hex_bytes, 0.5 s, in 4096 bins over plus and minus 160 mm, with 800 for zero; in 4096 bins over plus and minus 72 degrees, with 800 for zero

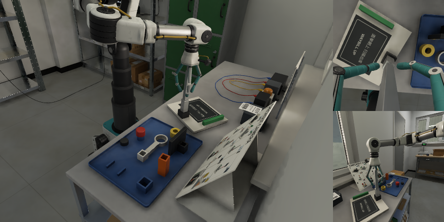R 125 504 910, 1 100 1, -87 1 -49, 45, tips 0 -29 200, 25 14 199, -25 15 199. Base. Camera 1407, 3 56 82, 100 -6 0

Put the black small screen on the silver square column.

7FE7F221D800800800AEA8007BD8028478378057B1827800800800800
